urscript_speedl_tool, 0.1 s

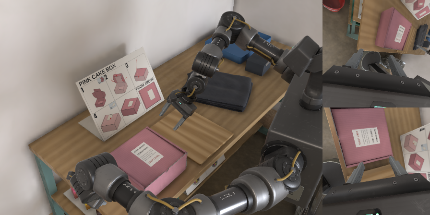R 39 970 1081, -50 87 -6, -69 -35 64, 72. L -153 934 704, 16 83 54, 58 -52 63, 73. Base. Camera 1188, 0 64 77, 100 -1 0

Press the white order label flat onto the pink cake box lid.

speedl(in_tool([-0.044, -0.004, -0.065, 0.00, 0.00, 0.00]), a=5) # right
rq_move(88) # right
speedl(in_tool([0.000, 0.000, 0.000, 0.00, 0.00, 0.00]), a=5) # left
rq_move(87) # left
set_base([0.000, 0.000, 0.00])
